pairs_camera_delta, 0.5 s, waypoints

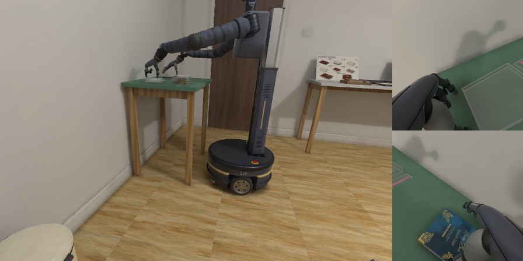R -224 -533 1856, -7 99 9, -100 -7 -2, 96, tips 15 0 125, 24 129 111, 4 133 117, -15 130 111, -37 121 88. L -325 -402 1462, -4 85 53, 100 8 -5, 44, tips 15 -6 125, 15 -87 126, 6 -44 74, -10 -40 66, -21 -39 60. Base. Camera 956, 4 -94 -34

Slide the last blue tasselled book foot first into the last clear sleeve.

R: position x=-2 y=+26 z=+10 rotation rx=+0.0 ry=+0.2 rz=-0.3 thumb thumb_x=+0 thumb_y=+0 thumb_z=+0 index index_x=+0 index_y=+0 index_z=+0 middle middle_x=+0 middle_y=+0 middle_z=+0 ring ring_x=+0 ring_y=-1 ring_z=+0 little little_x=+0 little_y=+0 little_z=+0 | L: position x=+0 y=+0 z=+0 grip=-1 thumb thumb_x=+0 thumb_y=+0 thumb_z=+0 index index_x=+0 index_y=+0 index_z=+0 middle middle_x=+0 middle_y=+0 middle_z=+0 ring ring_x=+0 ring_y=+0 ring_z=+0 little little_x=+0 little_y=+0 little_z=+0 | base forward=+0 left=+0 turn_left=+0.0
